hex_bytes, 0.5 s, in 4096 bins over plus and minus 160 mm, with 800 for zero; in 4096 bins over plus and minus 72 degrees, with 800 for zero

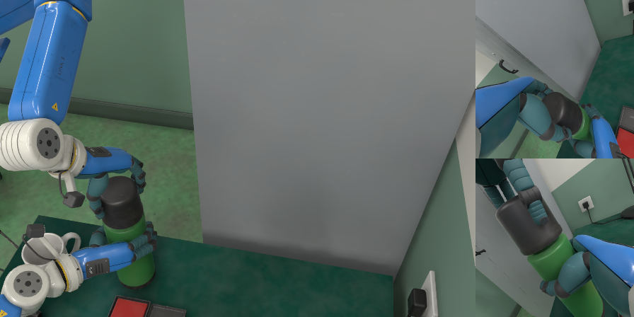R -206 773 588, 18 31 93, 98 1 -19, 50, tips 16 17 123, 21 82 124, 5 83 125. L -206 668 567, 0 100 0, -65 0 -76, 65, tips 14 -7 124, 21 -87 125, 4 -86 125. Camera 909, 0 71 71, 100 0 0

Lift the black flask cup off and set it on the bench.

800800800800800800A1D8008008008008008008008008008008067C57FC7FB6577AB800800800800800800800800800
